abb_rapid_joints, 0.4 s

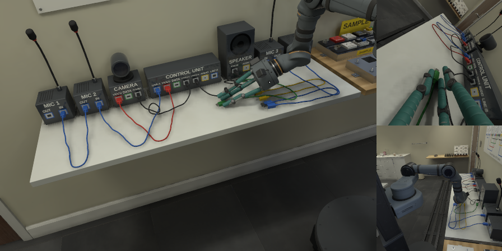R joints -43 95 83 88 -66 -73 120, 626 -53 784, 78 43 -46, 39 23 89, 28. Torso joints 763. Base. Camera 338 789 1389, 37 -69 -63, -91 -39 -11
MoveAbsJ [-42.6,95.2,82.6,88.1,-66.3,-72.9,120.0], vmax, fine, tool0;
g_MoveTo 28.2;
Set_torso [763.1];
Set_base [0.0,0.0,0.0];

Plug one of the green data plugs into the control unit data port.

MoveAbsJ [-43.0,97.2,78.4,92.1,-67.4,-73.2,120.2], vmax, fine, tool0;
g_MoveTo 25.2;
Set_base [0.2,0.0,0.0];
